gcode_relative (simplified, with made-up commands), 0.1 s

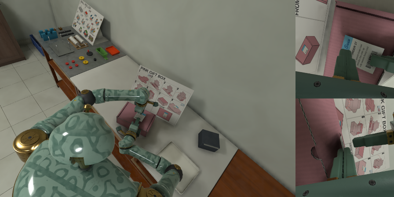R 537 -21 105, 98 10 -15, 15 0 99, 0. L 598 -19 130, 23 -7 -97, -97 1 -23, 0. Base. Camera 9 -158 981, 63 13 -76, 39 -90 17

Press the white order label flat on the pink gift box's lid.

T1 G91 G1 X0.0 Y-0.3 Z-0.4 A0.0 B0.0 C0.0 S3.0
T2 G91 G1 X0.2 Y0.0 Z-10.0 A-0.2 B0.1 C-0.2 S4.4
